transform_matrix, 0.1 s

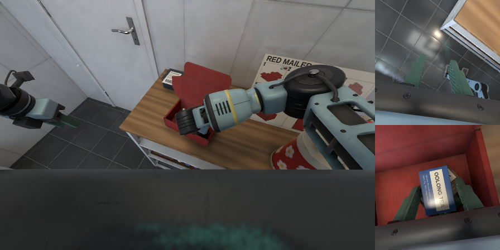R 484 -60 52, 50 -29 -81, -49 -87 1, 61. L 385 405 203, 21 0 -98, 0 -100 1, 40. Base. Head 0 57. Camera 155 0 554, 54 0 -84, 0 -100 0
right matrix: 0.710 -0.490 0.505 0.484 -0.395 -0.872 -0.290 -0.060 0.582 0.007 -0.813 0.052; gripper: 0.061
left matrix: 0.978 0.005 0.209 0.385 0.006 -1.000 -0.005 0.405 0.209 0.006 -0.978 0.203; gripper: 0.040
base: 0.000 0.000 0.000
head: 0.001 1.001

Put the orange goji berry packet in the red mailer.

right matrix: 0.782 -0.489 0.385 0.485 -0.435 -0.872 -0.223 -0.063 0.445 0.007 -0.895 0.078
